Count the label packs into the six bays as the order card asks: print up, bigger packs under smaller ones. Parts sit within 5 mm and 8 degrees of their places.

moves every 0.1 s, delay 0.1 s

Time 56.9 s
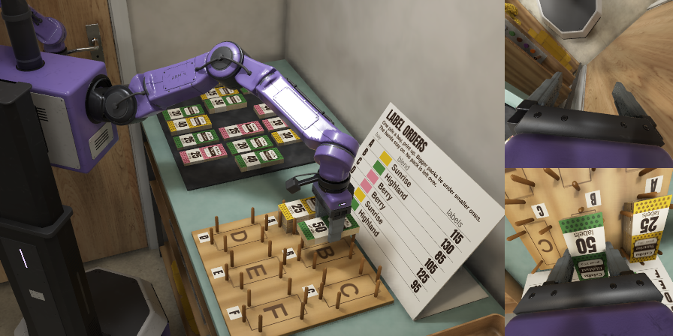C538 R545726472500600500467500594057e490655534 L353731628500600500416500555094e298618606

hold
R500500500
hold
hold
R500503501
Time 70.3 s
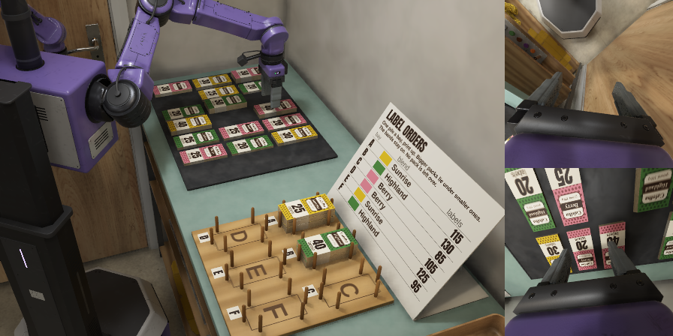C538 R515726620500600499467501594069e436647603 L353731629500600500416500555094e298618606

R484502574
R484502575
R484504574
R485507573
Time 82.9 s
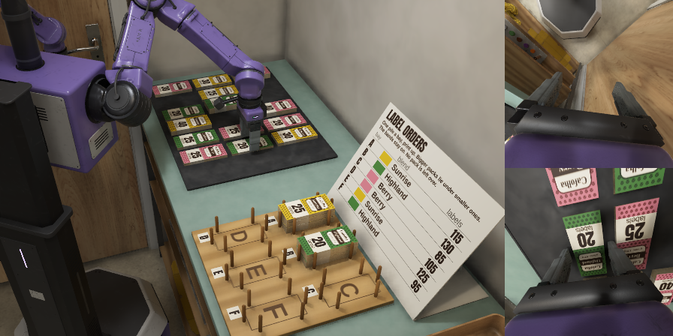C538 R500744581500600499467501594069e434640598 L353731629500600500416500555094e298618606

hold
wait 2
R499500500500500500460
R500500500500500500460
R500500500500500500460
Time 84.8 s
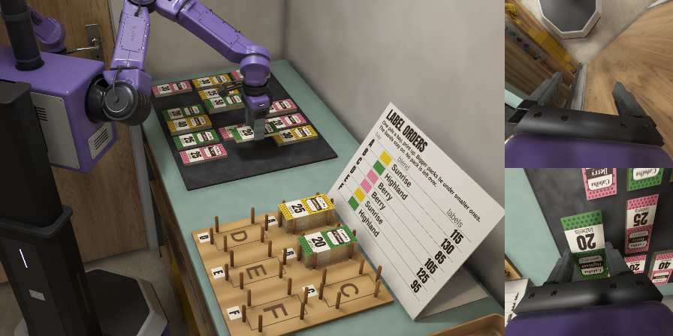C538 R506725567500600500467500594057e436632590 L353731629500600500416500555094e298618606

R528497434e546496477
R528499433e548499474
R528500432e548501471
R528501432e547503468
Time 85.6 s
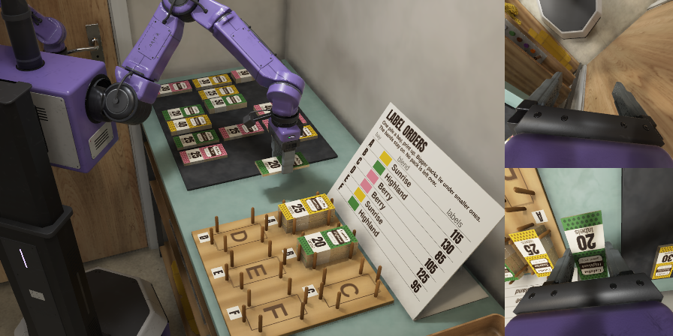C538 R522724527499600500467500594057e462631573 L353731629500600500416500555094e298618606

R528501433e537514455
R528501432e534517453
R528501432e532520451
R528501433e529523449
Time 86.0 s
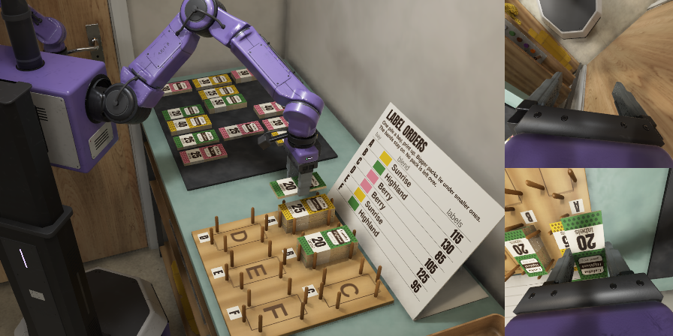C538 R531724506499600500467500594057e474635558 L353731629500600500416500555094e298618606

R528502434e529530451
R527504437e528536455
R524507442e526542461
R519509455e520537469
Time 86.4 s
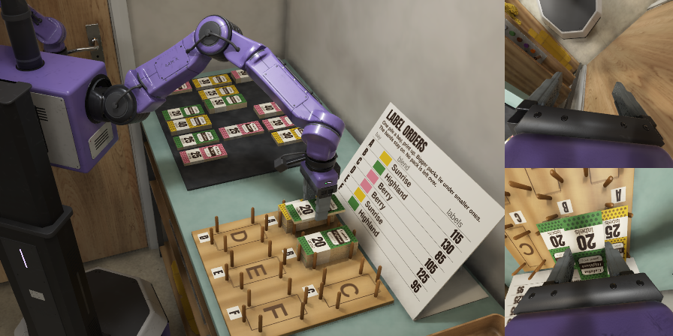C538 R540724485499600500467500594057e484644542 L353731629500600500416500555094e298618606

R514510469e514531479
R508508483e509521490
R504506492e506514497
R501504498e503507501
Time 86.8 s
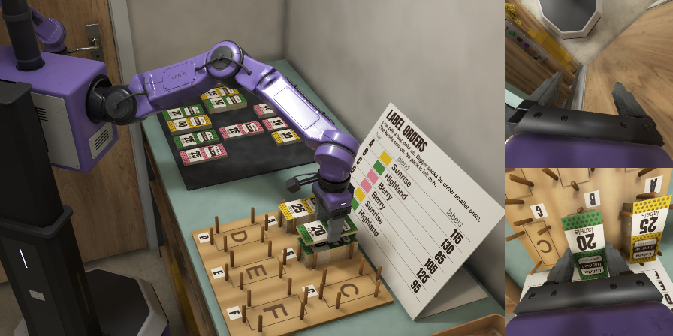C538 R545727472499600499467500594057e490656533 L353731628500600500416500555094e298618606

Re502503501
hold
hold
hold
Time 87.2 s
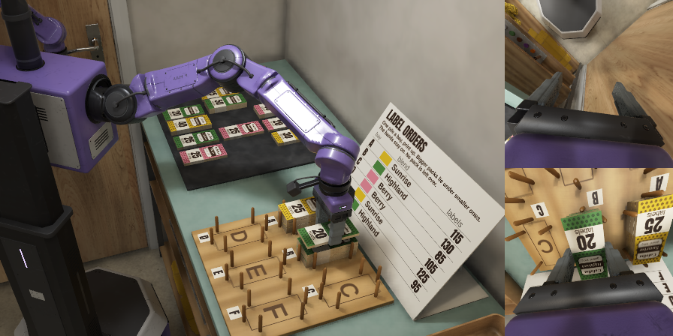C538 R545728472500600499467501594057e490656534 L353731629500600500416500555094e298618606

hold
R500502501
R500505501
R500508501
R500509501
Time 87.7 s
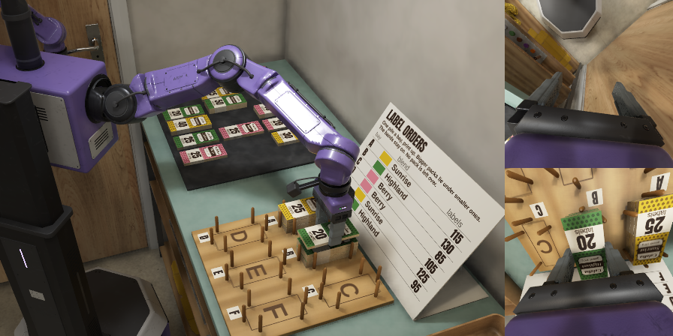C538 R545729472500600499467501594057e490657534 L353731629500600500416500555094e298618606

R500509500
R500508500
R500507500
R500505500500500500512
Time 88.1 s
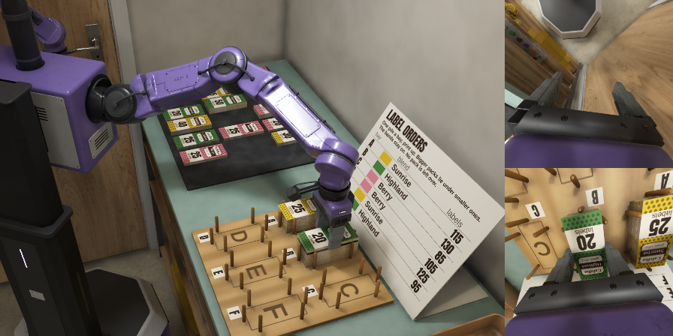C538 R545732472500600499467501594057e491658534 L353731629500600500416500555094e298618606

R500503500
hold
hold
R500498500
R499491502
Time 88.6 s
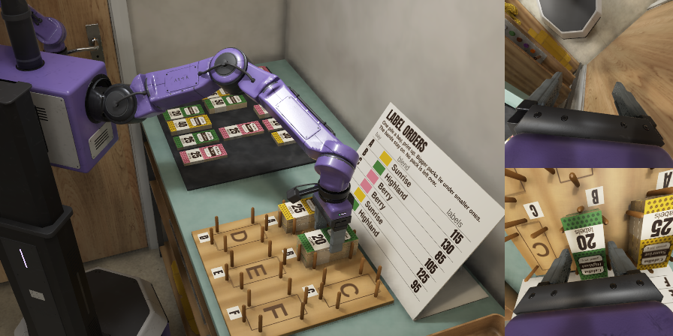C538 R545733472500600499467501594069e491658534 L353731629500600500416500555094e298618606

R498482506
R495476522500500499500
R491475539501500499500
R488481557501500498500e484470551
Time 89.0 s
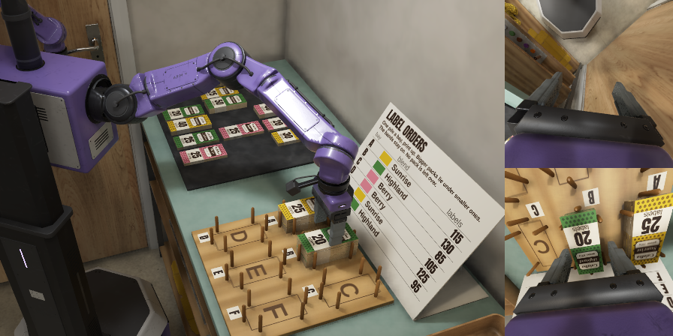C538 R544727477501600499467501594069e489653539 L353731628500600500416500555094e298618606

R485488569501500498500e481472558
R484495575501500498500e477476562
R483499577501500498500e473479559
R483501576502500498500e470483556
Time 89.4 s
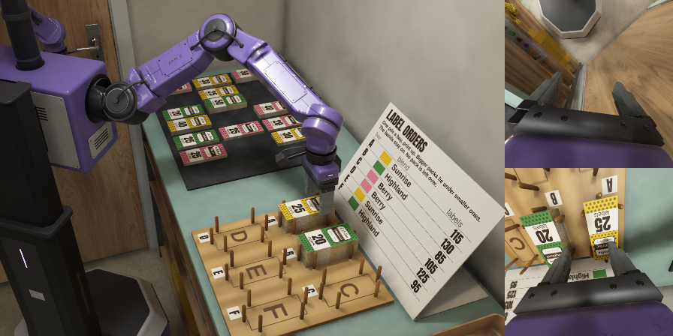C538 R540724499504600500467501594069e482644558 L353731629500600500416500555094e298617606

R483501576502500498500e467486553
R483501576502500498500e464488550
R483501577502500498500e461490547
R483502577502500497500e459492544
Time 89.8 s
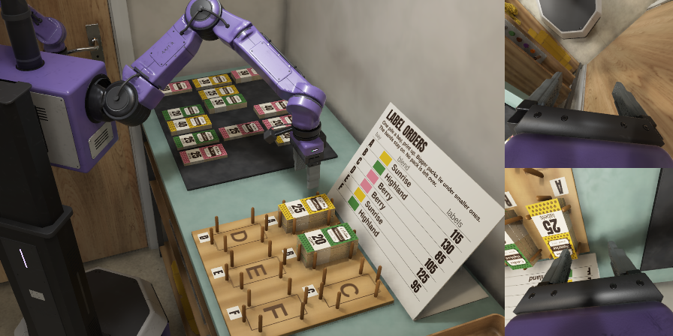C538 R535724523507600501467501594069e471640574 L353731629500600500416500555094e298618606

R483502576502500497500e457494541
R483501576502500497500e456497538
R483501576502500497500e455499534
R484501576502499496500e454501531
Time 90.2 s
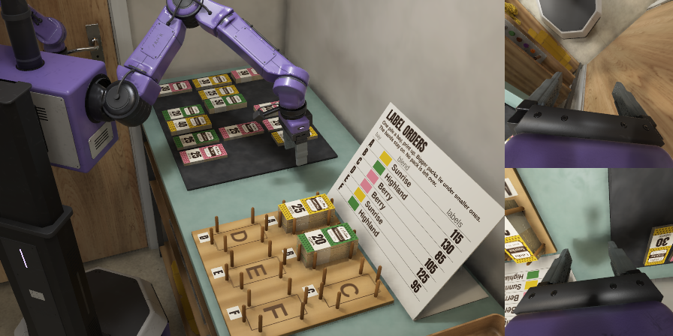C538 R529725547511599503467501594069e457639587 L353731629500600500416500555094e298618606

R484502576502500496500e454503528
R483501576502500496500e454505525
R483501576502500496500e456506522
R483501576502500496500e457508520
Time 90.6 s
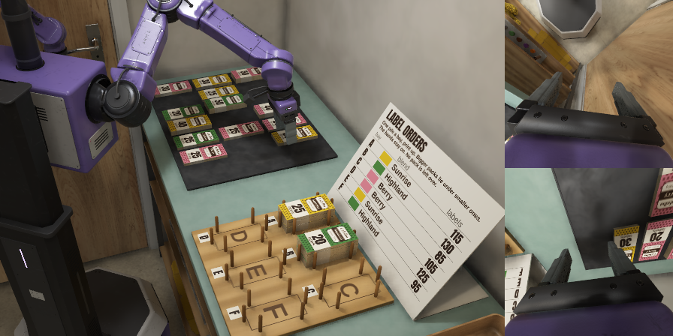C538 R524725572516599504467501594069e442640596 L353731629500600500416500555094e298618606

R484502576502499496500e460510517
R484502576502500496500
R484501576502500497500e469503506
R483501575502500497500e476495499
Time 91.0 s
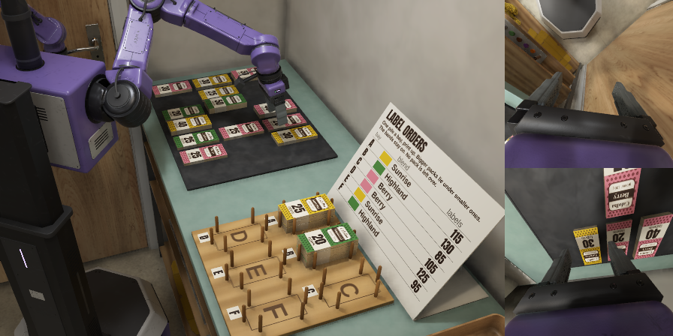C538 R520726593520598505467501594069e432643601 L353731629500600500416500555094e298618606

R484501575502500496500e484490494
R484501575502499496500e489490493
R484501576502499496500e495492494
R484500576502499496500e500495496
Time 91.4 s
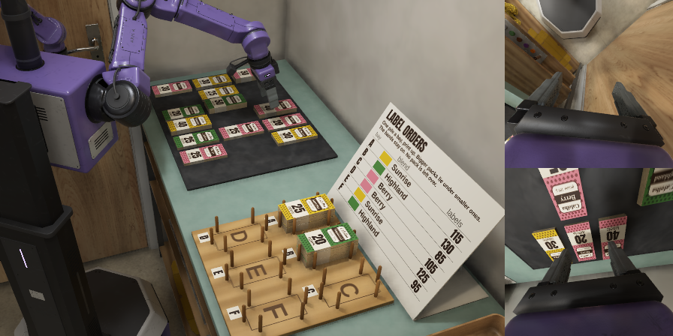C538 R514726620524597507467502594069e425641600 L353731629500600500416500555094e298618606

R483500576502500496500e504499499
R483500576502500497500e508503502
R483501576502500497500e512508505
R484501575502500497500e515513508
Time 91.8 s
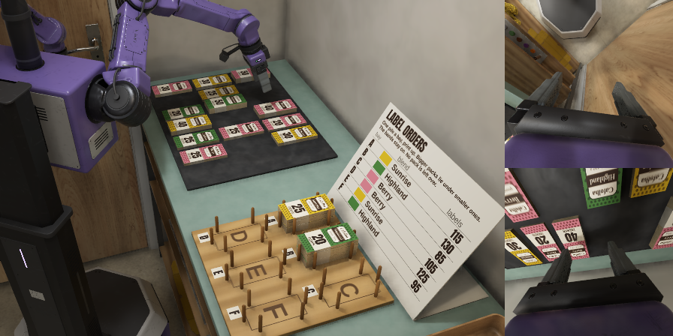C538 R509726644527596508467502594069e427641600 L353731629500600500416500555094e298618606

R485502575502500497500e514521513
R485503575502500497500e512531519
R484505574502500497500
R485511570
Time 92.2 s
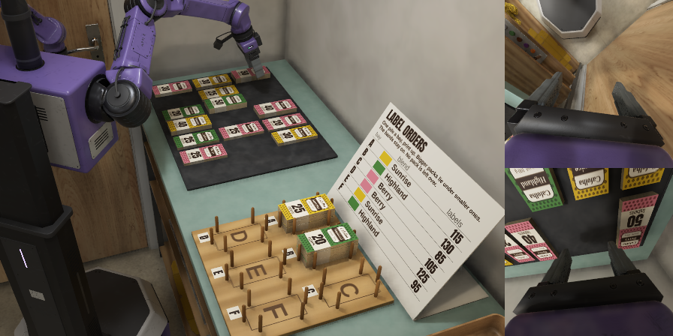C538 R505727665530595509467501594069e431647603 L353731629500600500416500555094e298618606

R486516563
R490520547501499499500
R494521530
R498518514
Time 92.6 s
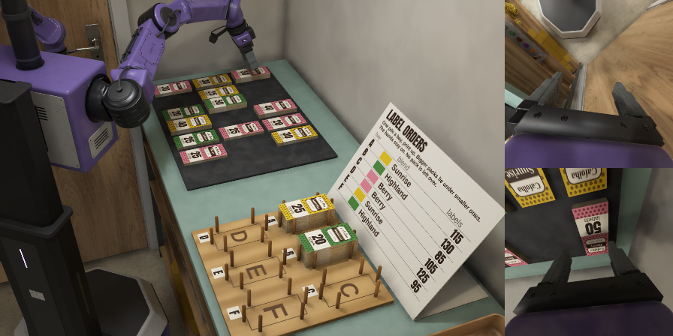C538 R500732686532594510467501594069e438665611 L353731629500600500416500555094e298617606

R499512505
R500506501
hold
hold
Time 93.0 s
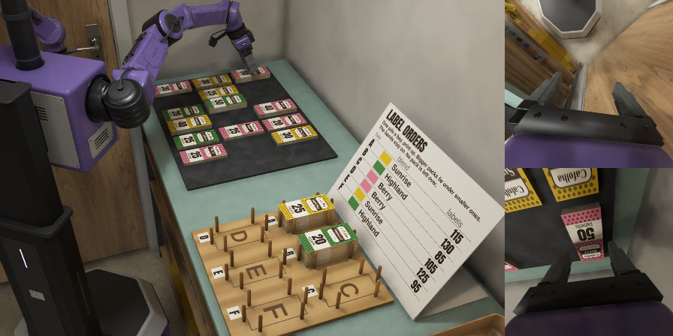C538 R500735687532594511467501594069e439667611 L353731629500600500416500555094e298617606

hold
R499505500
R498510499
R498515499
R499517499
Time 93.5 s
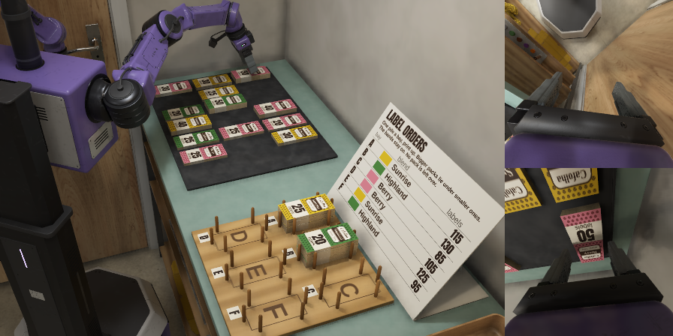C538 R500737687532594511467501594069e438668611 L353731629500600500416500555094e298617606

R500517500
R500516500
R500512500
R500508500
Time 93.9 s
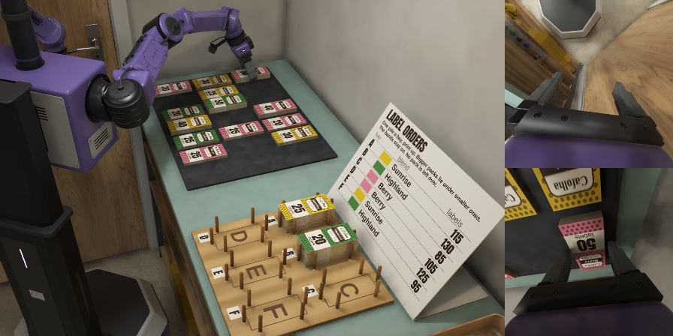C538 R499742687532594511467501594069e439671612 L353731629500600500416500555094e298617606

hold
hold
hold
R500500500500500500460
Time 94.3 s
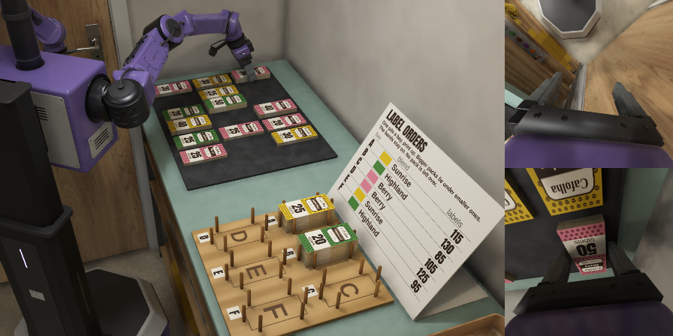C538 R499744687532594511467501594069e439671612 L353731629500600500416500555094e298617606

R500500500500500500460
R499500500500500500460
R499500500500500500490
R499495500500500500490
R500485500500500500490
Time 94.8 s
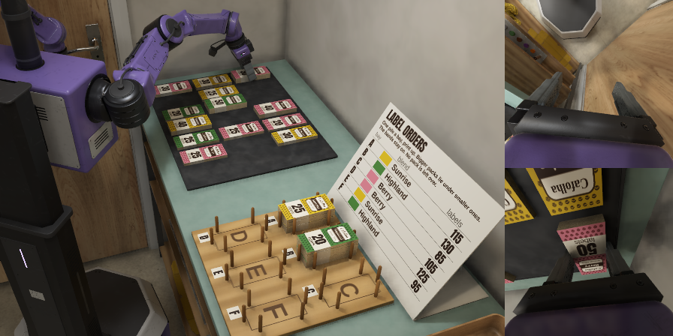C538 R499744687532594511467501594057e439671612 L353731629500600500416500555094e298617606

R501471496
R503456489
R507450477500499500500
R511451462e481450484
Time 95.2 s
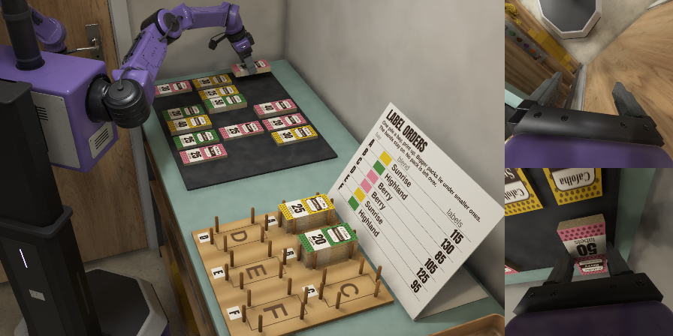C538 R500733685532594511466500594057e437663610 L353731629500600500416500555094e298617606

R514462448500498500500
R516473438500498500500
R517483433499497500500
R516491430499497500500e495455470
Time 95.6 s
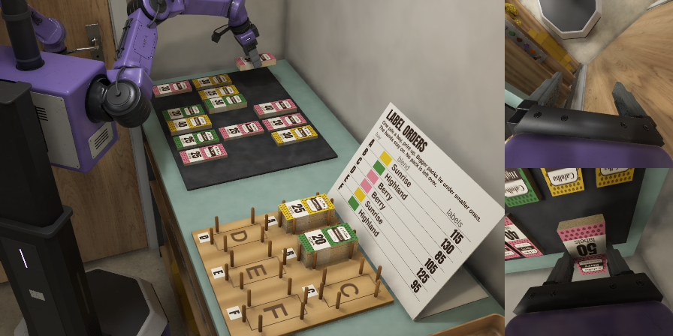C538 R504723670532594513464500593057e432650605 L353731629500600500416500555094e298618606

R515496429499497500500
R513499429499497500500
R512499429499496500500
R511499429499496500500
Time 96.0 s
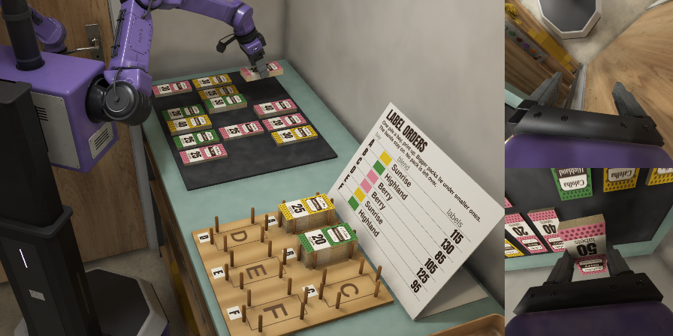C538 R509721648532594513461500592057e430636596 L353731629500600500416500555094e298618606

R509499428500496500500
R508499428500496500500e505473464
R506499428500496500500e505476463
R505499428499496500500e505478462
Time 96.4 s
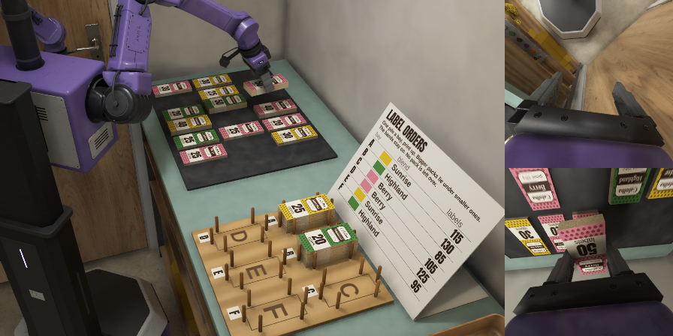C538 R513721622531594515456500590057e432624581 L353731629500600500416500555094e298618606

R504499429499496500500e507479458
R503499428499496501500e508481455
R502498428499496501500e506483455
R500499428499496501500e501486460
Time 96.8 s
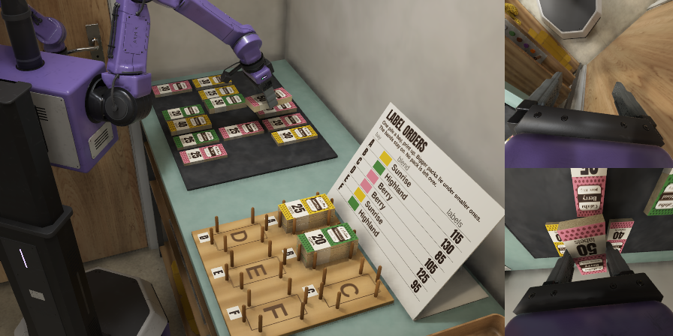C538 R514721602530594516452500588057e434619571 L353731629500600500416500555094e298618606

R498499428499496500500e496490468
R497499428500496500500e492493477
R495498428500496500500e490495486
R495498429500496500500e491497493
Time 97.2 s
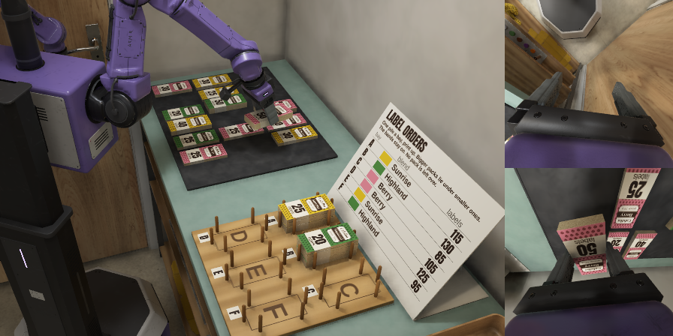C538 R513721579529594518448500585057e434615558 L353731629500600500416500555094e298618606

R494498429499496500500e493498497
R493498429499497499500e497499497
R491497429499497499500e500499496
R489498429499498500500e505500497
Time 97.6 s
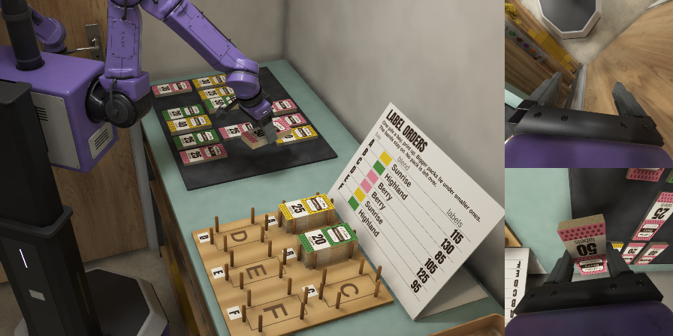C538 R510720554528594519444500583057e432614555 L353731629500600500416500555094e298618606

R489498431499498500500e510502502
R488499434499498500500e516504507
R490498444e519506511
R492498456e519506512
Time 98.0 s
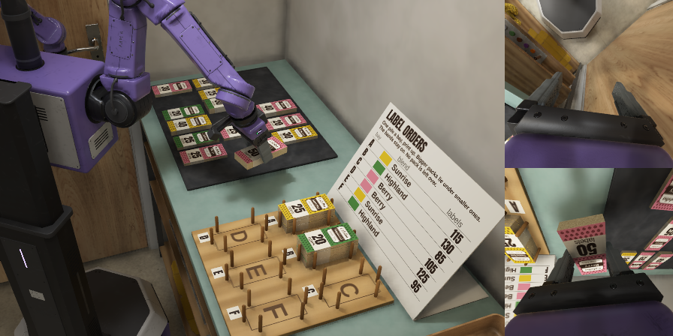C538 R507720535528594520442500581057e434614554 L353731628500600500416500555094e298618606

R495499471e517506512
R498501484e513505511
Re509504508
hold
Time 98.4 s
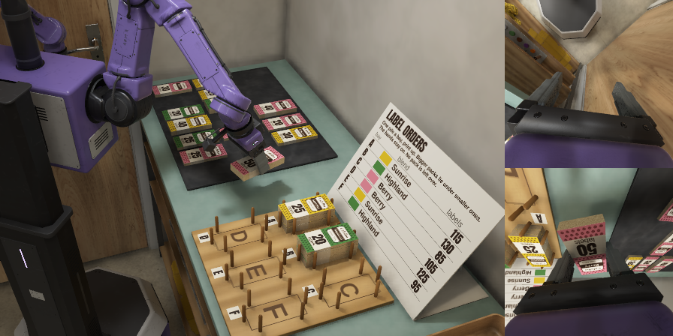C538 R505720525528594520441501581057e440616558 L353731629500600500416500555094e298618606

R500500500
hold
hold
B500500496
B500500483
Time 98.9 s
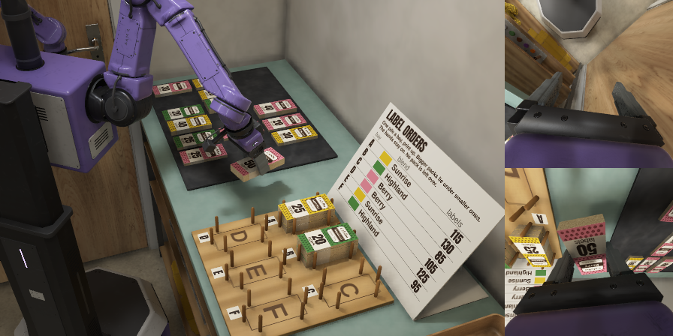C538 R505721525528594519442501581057e441616558 L353731629500600500416500555094e298618606

B500500464
R500500498 B500500446
L501500499 B500500435
B500500431
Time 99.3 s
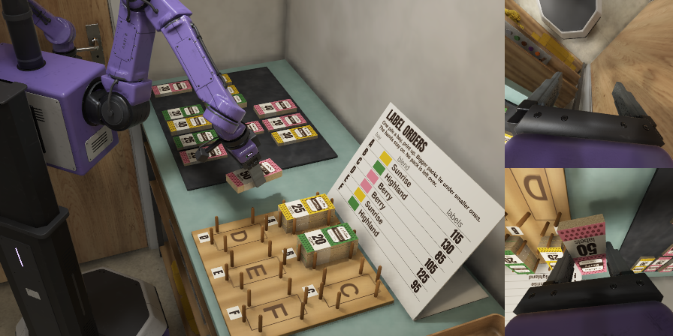C538 R502720510530594516450501587057e441616552 L362731629500600500422500563094e303618611

L501500500 B500500433
R499499500 B500500443
B500500458
L499500500 B500500478
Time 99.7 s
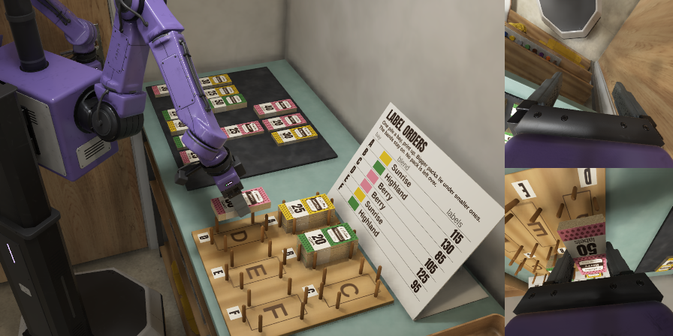C538 R493721484532594511467501594057e441616535 L378731627500600500435500576094e318618621

R500499501
R500499502 L498500501
hold
hold
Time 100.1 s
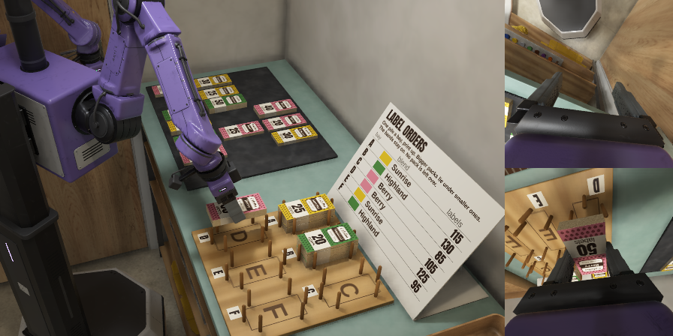C538 R492720483532594510468501595057e441616534 L379731627500600500436500577094e319618622

hold
hold
R501505503e507503503
R503511506501499500500e514505505
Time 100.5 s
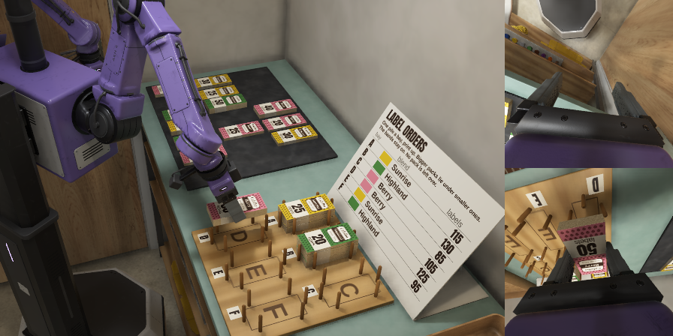C538 R493721483532594510468501595057e441616534 L378731627500600500436500577094e319618622

R503516507e518507504
R503516505501498500500e517506501
R501513502e514505501
R500508501e511505502
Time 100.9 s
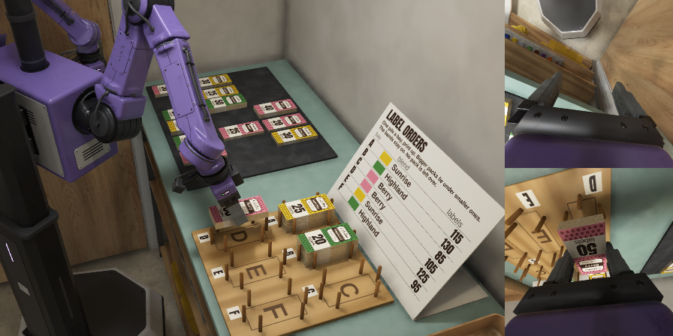C538 R494726485532594512467500594057e447618535 L379731627500600500436500577094e319618622

R499504500e507503503
hold
hold
hold
